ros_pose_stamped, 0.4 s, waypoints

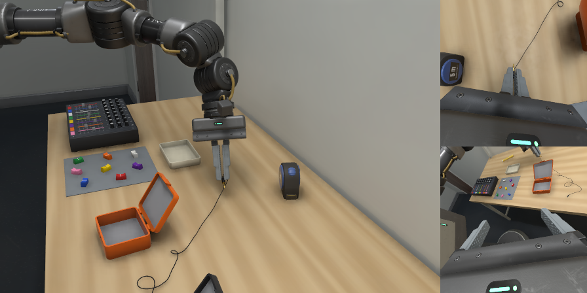R 450 -119 1078, 6 81 -58, 93 -26 -28, 110. L 729 331 851, 24 -38 -89, -92 -38 -9, 5. Camera 1036 -353 1276, -37 82 -43, 91 41 -1
right_pose: {position: {x: 0.4504, y: -0.1185, z: 1.0776}, orientation: {x: -0.745, y: -0.486, z: -0.276, w: 0.365}}
right_gripper: {position: 0.1100}
left_pose: {position: {x: 0.7294, y: 0.3308, z: 0.8511}, orientation: {x: 0.803, y: -0.550, z: 0.212, w: 0.090}}
left_gripper: {position: 0.0053}

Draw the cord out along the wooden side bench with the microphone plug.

right_pose: {position: {x: 0.4504, y: -0.1181, z: 1.0777}, orientation: {x: -0.745, y: -0.486, z: -0.276, w: 0.365}}
left_pose: {position: {x: 0.7323, y: 0.3733, z: 0.8434}, orientation: {x: 0.866, y: -0.459, z: 0.195, w: 0.045}}
left_gripper: {position: 0.0000}
